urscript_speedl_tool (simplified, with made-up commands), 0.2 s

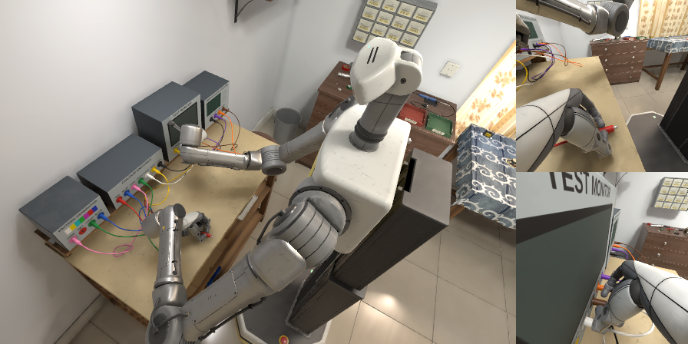R -200 863 871, -42 88 20, 51 5 86, 7, tips 17 35 122, 18 70 123, 7 48 71, -11 45 64. L -80 979 489, 46 87 -19, -34 -2 -94, 0, tips 18 -40 122, 20 -62 123, 7 -47 76, -11 -43 68. Base. Camera 1744, 10 76 64, 99 -13 0

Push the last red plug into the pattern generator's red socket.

right: speedl(in_tool([-0.003, -0.002, -0.071, 0.03, -0.01, -0.06]), a=5)
right: rq_move(229)
right: set_thumb([0.001, 0.008, 0.005])
right: set_index([0.000, -0.001, 0.002])
right: set_middle([-0.005, -0.002, 0.018])
right: set_ring([0.000, -0.003, 0.014])
left: speedl(in_tool([0.010, 0.059, -0.192, 0.51, -0.06, -0.97]), a=5)
left: rq_move(254)
left: set_thumb([-0.002, 0.009, 0.005])
left: set_index([-0.004, -0.005, 0.005])
left: set_middle([0.000, 0.000, -0.006])
left: set_ring([0.000, 0.000, -0.014])
set_base([0.000, 0.000, 0.00])
